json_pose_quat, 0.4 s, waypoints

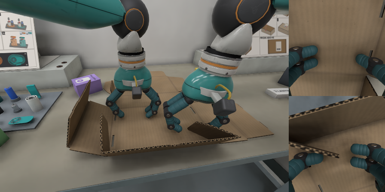R 398 -105 25, -4 13 -99, 8 99 13, 40, tips 0 -29 129, 12 28 130, -12 28 131. L 469 28 12, 1 0 -100, -13 99 0, 60, tips 0 39 137, 12 -38 138, -12 -39 139. Base. Head 0 33. Camera 196 0 252, 84 0 -55, 0 -100 0
{"right": {"position": [0.398, -0.105, 0.025], "rotation": [0.020, -0.037, -0.997, -0.066], "gripper": 0.040, "thumb": [0.000, -0.029, 0.129], "index": [0.012, 0.028, 0.130], "middle": [-0.012, 0.028, 0.131]}, "left": {"position": [0.469, 0.028, 0.012], "rotation": [0.004, -0.065, 0.998, 0.001], "gripper": 0.060, "thumb": [0.000, 0.039, 0.137], "index": [0.012, -0.038, 0.138], "middle": [-0.012, -0.039, 0.139]}, "base": [0.000, 0.000, 0.000], "head": [0.000, 0.579]}

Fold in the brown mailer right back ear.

{"right": {"position": [0.400, -0.149, 0.074], "rotation": [0.002, 0.052, -0.996, -0.069], "thumb": [0.000, -0.030, 0.130], "middle": [-0.012, 0.027, 0.130]}, "left": {"position": [0.469, 0.029, 0.004], "rotation": [0.003, -0.064, 0.998, 0.001], "gripper": 0.063, "thumb": [0.000, 0.040, 0.139], "index": [0.012, -0.043, 0.139], "middle": [-0.012, -0.038, 0.139]}}
